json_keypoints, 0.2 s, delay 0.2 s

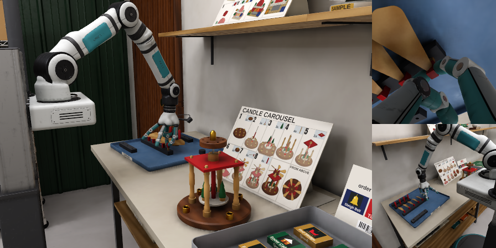R 541 216 63, -10 -1 -100, -99 -14 10, 158, tips 0 28 99, 11 -3 146, 69 94 130, -69 95 129, -13 -3 147. Base. Camera -14 -1262 506, 39 89 -22, 91 -41 -2
{"arm": {"points": [552.7, 217.6, 182.4, 628.9, 228.2, 54.3, 453.4, 203.7, 71.6], "thumb": [0.0, 27.7, 98.9], "index": [11.3, -2.7, 146.1], "middle": [68.7, 94.5, 129.6], "ring": [-69.1, 94.9, 129.4], "little": [-12.7, -3.3, 146.6]}, "base": [0.0, 0.0, 0.000]}

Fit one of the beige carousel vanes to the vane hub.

{"arm": {"points": [529.3, 167.0, 256.7, 618.9, 168.9, 137.1, 441.2, 158.2, 136.4], "thumb": [0.0, 27.8, 99.0], "index": [5.8, -1.9, 143.1], "middle": [68.4, 94.7, 129.2], "ring": [-68.5, 94.6, 130.0], "little": [-6.9, -2.8, 144.0]}, "base": [0.0, 0.1, 0.000]}
